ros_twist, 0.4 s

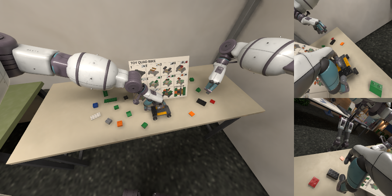R 724 -356 127, 0 -1 -100, -85 53 -1, 26, tips 24 26 133, 25 90 135, 9 55 93. L 573 1 62, -5 2 -100, -28 96 3, 21, tips 24 -29 133, 25 -87 135, 9 -54 92. Base. Head 6 51. Camera 218 8 605, 63 7 -77, 11 -99 0

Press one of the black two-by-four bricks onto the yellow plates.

right_twist: {linear: {x: 0.000, y: 0.000, z: 0.000}, angular: {x: 0.00, y: 0.00, z: 0.00}}
right_gripper: {position: 0.026}
right_thumb: {thumb_x: 0.000, thumb_y: 0.000, thumb_z: 0.000}
right_index: {index_x: 0.000, index_y: 0.000, index_z: 0.000}
right_middle: {middle_x: 0.000, middle_y: 0.000, middle_z: 0.000}
left_twist: {linear: {x: -0.002, y: -0.002, z: -0.001}, angular: {x: -0.05, y: -0.04, z: 0.02}}
left_gripper: {position: 0.012}
left_thumb: {thumb_x: -0.001, thumb_y: -0.009, thumb_z: 0.000}
left_index: {index_x: 0.001, index_y: 0.015, index_z: 0.000}
left_middle: {middle_x: 0.000, middle_y: 0.000, middle_z: 0.000}
cmd_vel: {linear: {x: 0.000, y: 0.000}, angular: {z: 0.000}}
head: {pan: 0.00, tilt: 0.00}
